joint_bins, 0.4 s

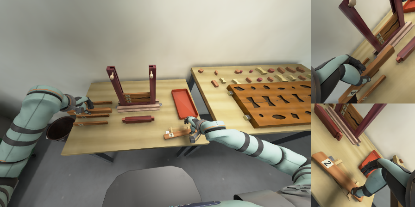R joints 12 60 -35 137 42 -86 82, 365 -228 800, 0 0 -100, 99 11 0, 49, tips 13 8 104, 18 70 105, 4 70 106. L joints 25 48 -7 125 82 -117 72, 455 275 910, -10 -2 -100, -99 8 10, 7, tips 13 -30 105, 19 -50 104, 4 -50 102. Torso joints 229. Base. Camera 146 -9 1345, 60 -8 -80, -11 -99 2

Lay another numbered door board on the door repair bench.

128 128 128 128 128 128 128 153 128 128 128 128 128 128 128 128 128 75 114 153 107 86 191 47 0 128 128 128 128 128 128 128 128 128 128 128 128 128
